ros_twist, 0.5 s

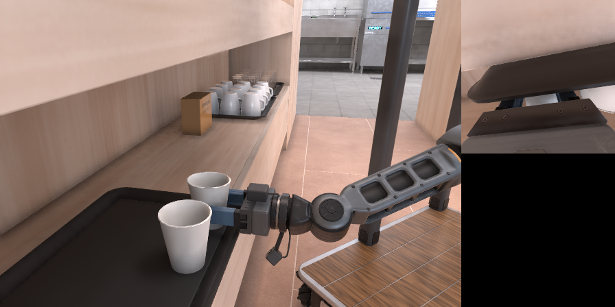R 700 -188 52, 70 -71 0, 71 70 0, 58. Camera 959 324 370, -49 -80 -35, -85 52 -1

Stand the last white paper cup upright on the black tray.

twist: {linear: {x: 0.000, y: 0.000, z: -0.001}, angular: {x: 0.00, y: 0.00, z: 0.00}}
gripper: {position: 0.094}
